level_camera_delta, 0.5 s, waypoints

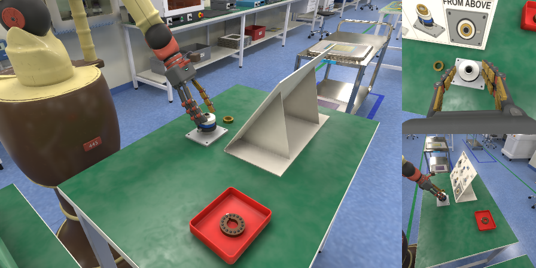R 2 400 738, 50 83 -26, -47 0 -88, 70. Camera 486, -2 55 84, 100 3 0

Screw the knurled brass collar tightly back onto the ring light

R520460520505498510500
